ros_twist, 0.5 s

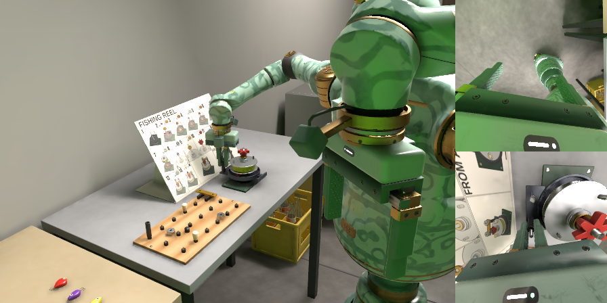R 286 -596 72, 0 0 -100, -82 58 0, 13. L 390 372 401, 0 0 -100, 0 -100 0, 110. Base. Camera 639 707 670, -25 -89 -38, -96 29 -4

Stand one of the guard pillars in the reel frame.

right_twist: {linear: {x: 0.000, y: 0.000, z: 0.001}, angular: {x: 0.00, y: 0.00, z: 0.00}}
right_gripper: {position: 0.028}
left_twist: {linear: {x: 0.000, y: 0.000, z: 0.000}, angular: {x: 0.00, y: 0.00, z: 0.00}}
left_gripper: {position: 0.110}
cmd_vel: {linear: {x: 0.000, y: 0.000}, angular: {z: 0.000}}
